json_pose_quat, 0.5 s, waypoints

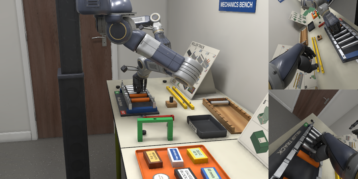R 215 106 61, 0 16 -99, 2 99 16, 15, tips 15 31 124, 21 61 125, 4 60 125, -13 58 121, -28 58 109. L 401 301 203, 0 0 -100, -9 100 0, 26, tips 15 -26 125, 21 -67 126, 4 -67 125, -13 -68 122, -27 -69 109. Base. Camera -125 -1363 511, 21 94 -28, 98 -22 -2
{"right": {"position": [0.215, 0.106, 0.061], "rotation": [0.001, -0.010, -0.997, -0.078], "gripper": 0.015, "thumb": [0.015, 0.031, 0.124], "index": [0.021, 0.061, 0.125], "middle": [0.004, 0.060, 0.125], "ring": [-0.013, 0.058, 0.121], "little": [-0.028, 0.058, 0.109]}, "left": {"position": [0.401, 0.301, 0.203], "rotation": [0.000, 0.046, -0.999, 0.002], "gripper": 0.026, "thumb": [0.015, -0.026, 0.125], "index": [0.021, -0.067, 0.126], "middle": [0.004, -0.067, 0.125], "ring": [-0.013, -0.068, 0.122], "little": [-0.027, -0.069, 0.109]}, "base": [0.000, 0.000, 0.000]}

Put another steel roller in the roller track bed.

{"right": {"position": [0.215, 0.105, 0.061], "rotation": [0.001, -0.009, -0.997, -0.078], "gripper": 0.021, "thumb": [0.015, 0.028, 0.124], "index": [0.021, 0.064, 0.125], "middle": [0.004, 0.063, 0.125], "ring": [-0.013, 0.062, 0.122], "little": [-0.028, 0.060, 0.109]}, "left": {"position": [0.401, 0.301, 0.204], "rotation": [0.000, 0.046, -0.999, 0.001]}}
